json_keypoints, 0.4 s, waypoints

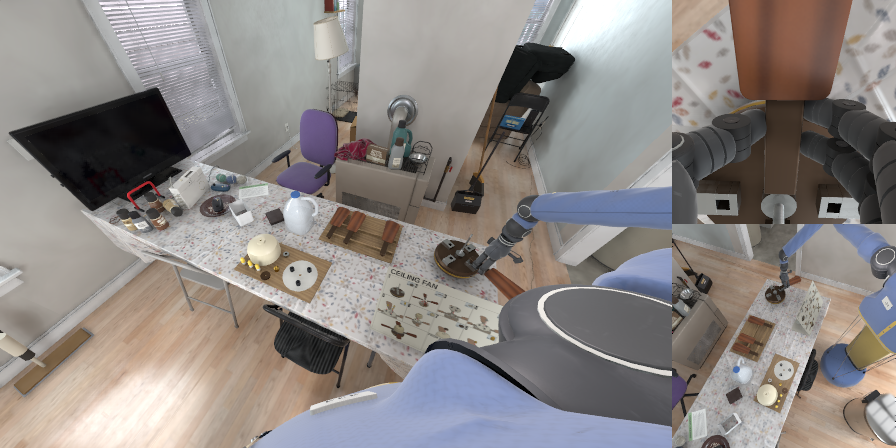R 400 -873 868, 2 1 -100, -8 100 1, 22, tips 0 -23 176, 15 21 178, -15 22 177. Base. Head -23 46. Camera 127 -44 1742, 64 -27 -72, -39 -92 -1
{"arm": {"points": [398.2, -874.1, 987.9, 402.0, -893.4, 867.7, 398.5, -851.7, 868.2], "thumb": [0.0, -22.9, 176.2], "index": [15.2, 21.4, 177.9], "middle": [-15.2, 21.6, 177.5]}, "base": [0.0, 0.0, 0.000], "head": [-0.399, 0.799]}

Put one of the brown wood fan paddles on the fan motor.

{"arm": {"points": [399.4, -872.9, 983.4, 402.2, -885.6, 863.4, 399.7, -858.8, 863.5], "thumb": [0.0, 0.0, 166.2], "index": [15.2, 2.6, 170.1], "middle": [-15.2, 3.9, 170.8]}, "head": [-0.397, 0.799]}
